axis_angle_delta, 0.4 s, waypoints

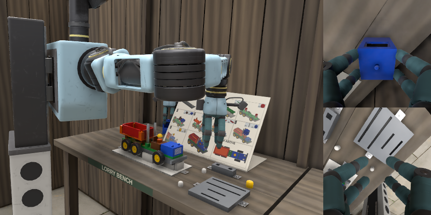R 362 -330 160, -1 0 -100, -55 -84 0, 26, tips 19 -21 131, 19 21 131, -19 21 131, -19 -21 131. L 577 271 71, 0 0 -100, 58 81 0, 50, tips 18 33 131, 19 -33 131, -19 -33 131, -19 33 131. Base. Camera -141 -899 389, 49 85 -18, 87 -49 4

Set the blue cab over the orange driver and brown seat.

right position: 0.0 0.0 0.0; thumb: 0.0 -0.1 0.0; index: 0.0 0.1 0.0; middle: 0.0 0.0 0.0; ring: 0.0 0.0 0.0
left position: -1.3 -1.1 6.1; rotation: 0.00 -0.01 -1.00 5.4; gripper: 3.5; thumb: 0.0 -0.9 -0.2; index: 0.0 1.4 -0.2; middle: 0.0 1.4 -0.2; ring: 0.0 -1.3 -0.2
base: 0.0 0.0 0.0
